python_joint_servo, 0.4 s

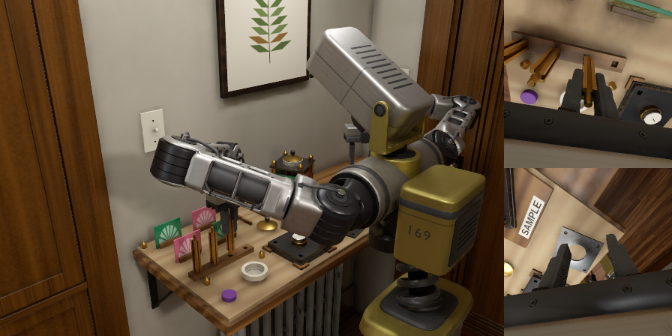R joints 138 83 -123 126 -77 98 -93, 319 -340 183, 0 0 -100, -71 -70 0, 48. L joints 115 37 -119 109 -76 71 -118, 414 145 112, 1 -1 -100, -5 -100 0, 16. Torso joints 418. Base. Camera -369 841 702, 66 -66 -37, -71 -70 -2
right.servo_j([2.408, 1.442, -2.153, 2.191, -1.348, 1.718, -1.615])
right.gripper.move(0.048)
left.servo_j([2.000, 0.647, -2.071, 1.911, -1.319, 1.243, -2.054])
left.gripper.move(0.016)
torso.move(0.418)
base.move(0.000, 0.000, 0.000)

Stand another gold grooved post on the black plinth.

right.servo_j([2.410, 1.442, -2.151, 2.189, -1.346, 1.721, -1.616])
left.servo_j([2.008, 0.418, -1.985, 1.877, -1.240, 1.247, -1.872])
left.gripper.move(0.010)
torso.move(0.417)
